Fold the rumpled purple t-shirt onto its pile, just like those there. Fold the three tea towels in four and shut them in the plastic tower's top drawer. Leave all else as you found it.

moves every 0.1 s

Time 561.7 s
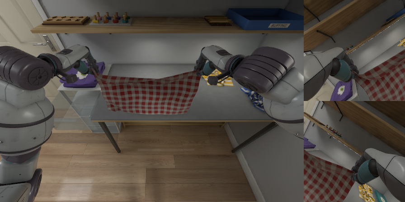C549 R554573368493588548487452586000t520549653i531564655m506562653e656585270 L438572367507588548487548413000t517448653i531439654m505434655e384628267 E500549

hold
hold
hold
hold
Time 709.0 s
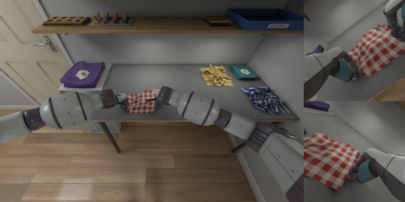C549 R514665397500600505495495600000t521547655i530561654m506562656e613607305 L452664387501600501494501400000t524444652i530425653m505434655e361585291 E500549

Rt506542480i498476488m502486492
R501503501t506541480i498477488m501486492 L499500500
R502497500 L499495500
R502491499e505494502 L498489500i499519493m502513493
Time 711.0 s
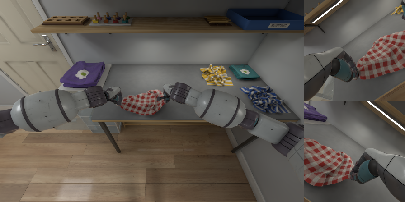C549 R526645390499599515492485598000t522549654i530560654m511562655e630598297 L447644383501599515493515401000t525443652i530425653m506435655e352576281 E500549

hold
hold
hold
hold
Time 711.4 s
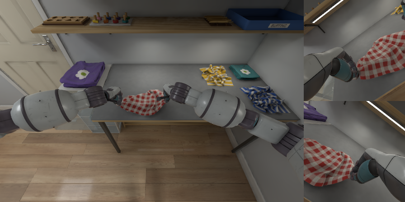C549 R526645390499599515492485598000t522549654i530560654m511562655e630598297 L447644383501599515493515401000t525443652i530425653m506435655e351576281 E500549

R506490495501499500500e510492497 L494491498502502499500
R512480489503498500500e519486491 L488481496503503499500
R515474486504497500500 L486475495503503500500
R514476485503497501500 L487475494503503500500
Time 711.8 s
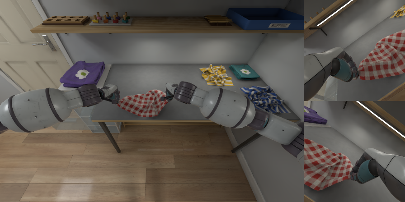C549 R530638387498598519489481598000t522549654i530560654m511562655e636594294 L444637382502598518489518402000t525443652i530425653m506435655e348571277 E500549

R514478486503497501500 L486477495503503499500
R514477487503497500500 L486477496503503499500
R514476487503496500500 L486478496503503499500
R514475487503496501500 L487476496503504499500
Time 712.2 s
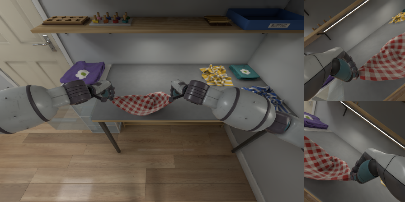C549 R536628381497597523484476596000t521549654i530560654m511562655e645588288 L438627380504597523485523404000t525443652i530425653m506435655e342565269 E500549

R512472488503496501500e519479487 L489472493504505499500
R509468490504495501500e518478489 L491468491505505499500
R507466491505494501500e517479489 L492466491505505499500
R507467490504494501500e516480487 L492466491504506498500
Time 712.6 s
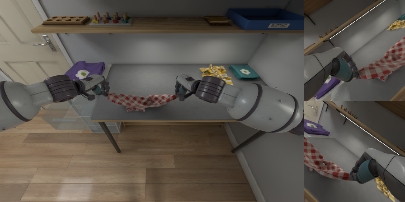C549 R540615377493595529478470593000t521549654i530560654m511562655e653579282 L434614377507595529479530407000t525443652i530425653m506435655e337557261 E500549

R507465491504494502500e516479486 L493465491504506498500
R507464491505494502500e515478485 L493465491505506498500
R507467490504494501500 L493467490505506499500
R507465490504495501500 L492464491505505499500
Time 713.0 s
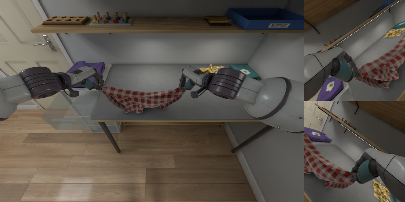C549 R543600373489593535471463588000t521549654i530560654m511562655e659570276 L431599373511593535471537412000t525443652i530425653m506435655e334549251 E500549

R505469487503496501500 L495468488502504499500
R503471484 L497471485
R503470484500500500500 L498471483
R502474483 L498474482
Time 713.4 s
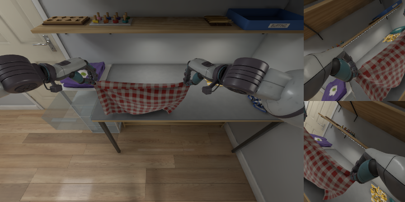C549 R545586367487592537468461586000t521549654i530560654m511562655e663564272 L430585367513592537468539414000t525443652i530425653m506435655e332543243 E500549

R501488480 L498488480
R500503479 L499502480
R500507486 L500506486
hold
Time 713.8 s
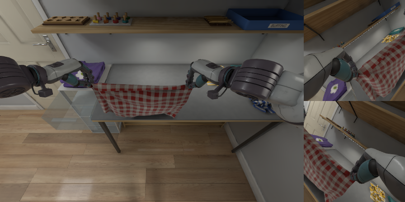C549 R545584360487592537468461586000t521549654i530560654m511562655e665561268 L429583359513592537468539413000t525443652i530425653m506435655e331540237 E500549

hold
hold
L500501501
hold
